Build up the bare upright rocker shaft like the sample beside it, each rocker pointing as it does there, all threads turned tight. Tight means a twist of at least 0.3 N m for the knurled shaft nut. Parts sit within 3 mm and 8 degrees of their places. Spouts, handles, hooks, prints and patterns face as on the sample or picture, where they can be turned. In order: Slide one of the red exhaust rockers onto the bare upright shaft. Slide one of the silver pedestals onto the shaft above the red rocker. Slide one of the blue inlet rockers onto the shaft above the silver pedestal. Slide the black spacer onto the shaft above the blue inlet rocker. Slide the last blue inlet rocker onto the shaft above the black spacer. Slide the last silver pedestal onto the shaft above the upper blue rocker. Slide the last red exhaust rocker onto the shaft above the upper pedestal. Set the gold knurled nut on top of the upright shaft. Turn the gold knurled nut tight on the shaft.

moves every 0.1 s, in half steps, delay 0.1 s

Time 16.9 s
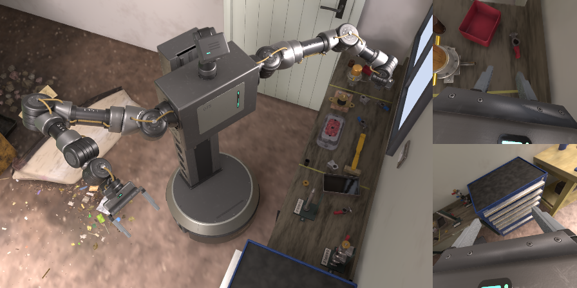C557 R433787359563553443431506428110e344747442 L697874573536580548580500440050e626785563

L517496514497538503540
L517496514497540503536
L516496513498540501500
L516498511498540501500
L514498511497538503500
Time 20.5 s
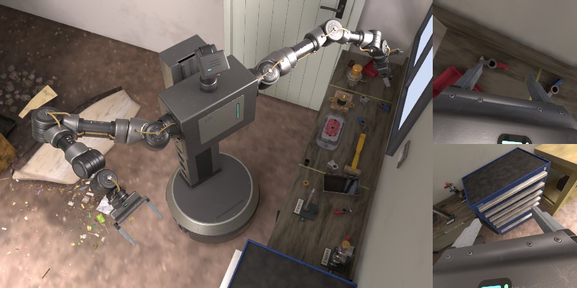C557 R433806359564552443431505428110e344766442 L710875583550586487475500403093e615794581

L508502509499500498500
L520508520498498496500
L529518527498496494500
L534526527497496493500
L527534517499498494500
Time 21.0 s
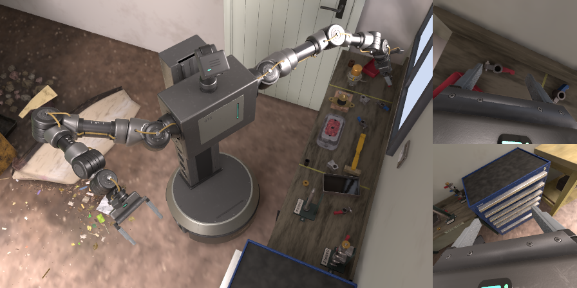C557 R433806359564552443431506428110e344766442 L713876587552584487476500403093e618797577

L516540506
L506538499
R499502498 L501528497
L499516498
hold
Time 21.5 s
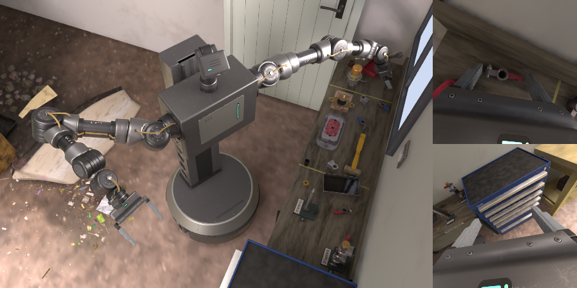C557 R433806359564553443431506428110e344766442 L717886589554583487477500403093e621807570

hold
L500498500500500500483
hold
L500500500
hold
hold
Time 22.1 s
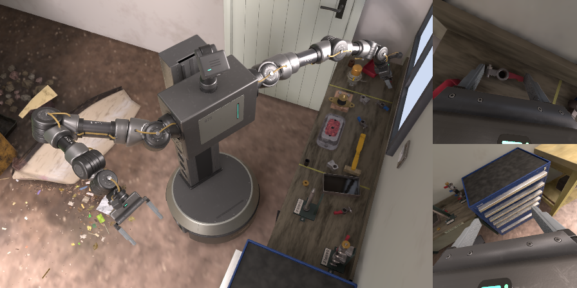C557 R433806359564552443431506428110e344766442 L717886589554583487477500403084e621807570

hold
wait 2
L500482500
L499466498500502500500
L485452487499514498500
L469450470500528500500
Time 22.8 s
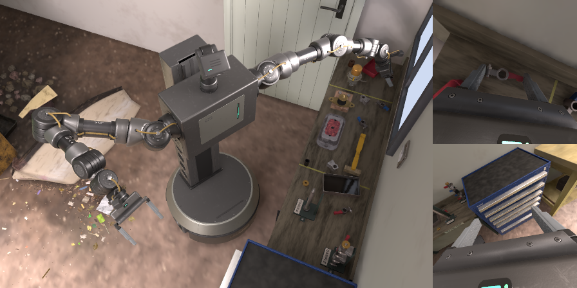C557 R434806359563553443431505428110e344766442 L717883589554583487477500403079e621804572

R498500501 L457456456498536501500
L449468444498540501500
L447480438500540500500
L446486436500540500500e471474532
L447490438500540500500e477480523
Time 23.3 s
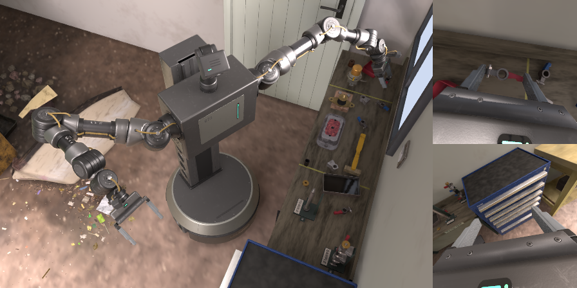C557 R433806359563552443431505428110e344766442 L705873575547583470446500416079e612793584

L449494437500540500500e483484516
L451498436500542500500
L451500438499540503500
L455502441499540503500
L456504443500540500500
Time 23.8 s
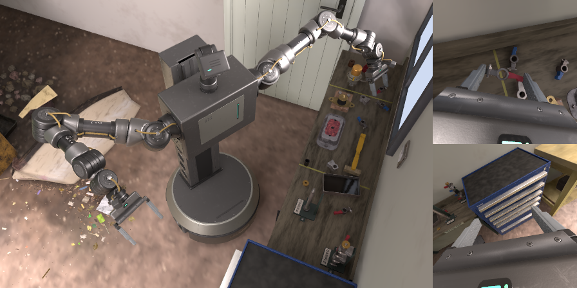C557 R433806359564552443431505428110e344766442 L692872559533583455420500440079e608788588

L460506443500540500500
L463508444500538500500
L465512445500538500500
L467516449500540500500
L470522452498540501500
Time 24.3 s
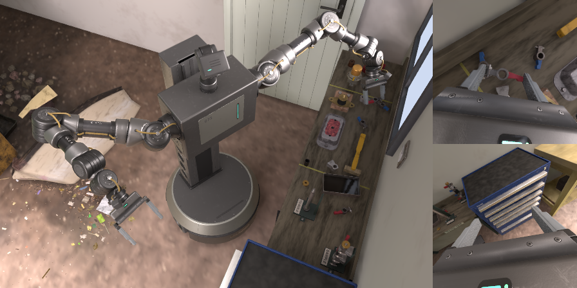C557 R433806359563553443431505428110e344766442 L682875545516583447404500472079e611787585

L476528456498536501500
L485536471500524500500
L494542485500512500500
L498534496500504500500
L500522500500502500513
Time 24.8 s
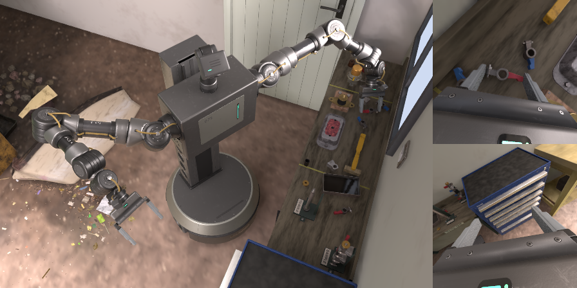C557 R433806359564553443431505428110e344766442 L678884537503583444400500495079e616792579

L500510500
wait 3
L500500500
hold
hold
L499484503
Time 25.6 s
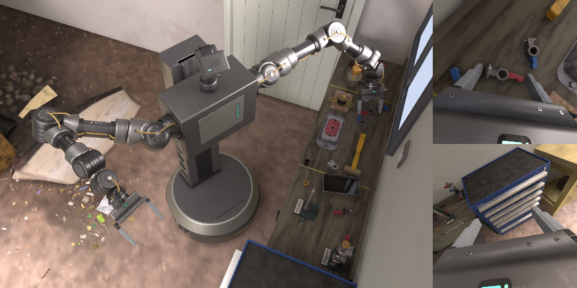C557 R433806359564552443431505428110e344766442 L678886537502583444400500495092e617794578

L500468504500498500500
L500460504500492500500
L501466502500486500500
L503476501498476501500e477488527
L503488501498466501460
